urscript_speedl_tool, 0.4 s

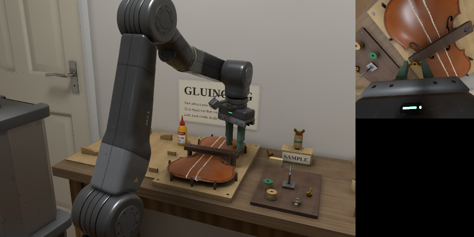R 175 414 996, 0 100 0, -61 0 79, 34. Base. Camera 507, 0 31 95, 100 1 0

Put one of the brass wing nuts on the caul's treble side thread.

speedl(in_tool([-0.001, 0.000, 0.025, 0.00, 0.00, 0.00]), a=5)
rq_move(195)
set_base([0.000, 0.000, 0.000])
